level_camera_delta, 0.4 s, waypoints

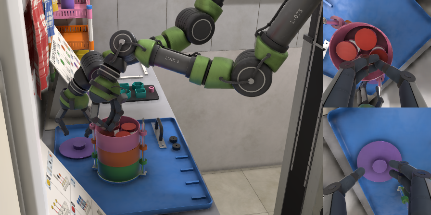R -262 694 1195, 0 100 0, 100 0 2, 50, tips 0 -34 145, 12 33 147, -12 33 147. L -145 592 1049, 0 100 0, -76 0 -66, 0, tips 0 3 142, 12 -5 144, -12 -5 144. Base. Camera 761, 1 45 89, 100 -2 0

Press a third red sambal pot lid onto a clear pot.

R503499500500500500501t500500500m500500500 L511497541500500500505t500508504i500494503m500494503 B500500500
